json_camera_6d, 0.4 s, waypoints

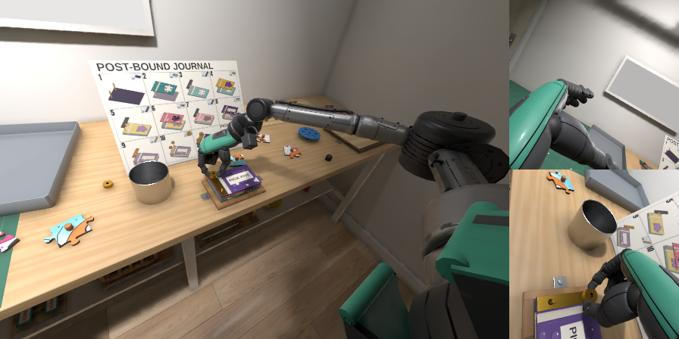R -115 9 556, -14 76 63, -99 -13 -6, 7, tips 14 31 124, 17 62 126, 7 45 69, -10 42 62, -21 40 56. L -487 137 -33, 14 -51 85, 82 54 19, 96, tips 15 12 123, 21 -106 124, 4 -106 125, -13 -107 122, -28 -104 102. Base. Head -37 29. Camera 439, 15 -75 -64
{"right": {"position": [-0.115, 0.009, 0.556], "rotation": [-0.033, 0.634, -0.772, -0.990, -0.127, -0.062], "gripper": 0.007, "thumb": [0.014, 0.031, 0.124], "index": [0.017, 0.062, 0.126], "middle": [0.007, 0.045, 0.069], "ring": [-0.010, 0.042, 0.062], "little": [-0.021, 0.040, 0.056]}, "left": {"position": [-0.487, 0.137, -0.033], "rotation": [0.558, -0.666, -0.496, 0.818, 0.543, 0.190], "gripper": 0.096, "thumb": [0.015, 0.012, 0.123], "index": [0.021, -0.106, 0.124], "middle": [0.004, -0.106, 0.125], "ring": [-0.013, -0.107, 0.122], "little": [-0.028, -0.104, 0.102]}, "base": [0.000, 0.000, 0.000], "head": [-0.640, 0.508]}

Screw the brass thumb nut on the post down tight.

{"right": {"position": [-0.115, 0.009, 0.557], "rotation": [-0.034, 0.635, -0.772, -0.990, -0.127, -0.061], "gripper": 0.014, "thumb": [0.014, 0.027, 0.124], "index": [0.016, 0.068, 0.125], "middle": [0.007, 0.045, 0.068], "ring": [-0.010, 0.042, 0.062], "little": [-0.021, 0.040, 0.055]}, "left": {"position": [-0.487, 0.136, -0.032], "rotation": [0.559, -0.664, -0.497, 0.817, 0.545, 0.191], "gripper": 0.096, "thumb": [0.015, 0.012, 0.123], "index": [0.021, -0.106, 0.124], "middle": [0.004, -0.106, 0.125], "ring": [-0.013, -0.107, 0.122], "little": [-0.028, -0.104, 0.102]}, "base": [0.000, 0.000, 0.000], "head": [-0.640, 0.508]}
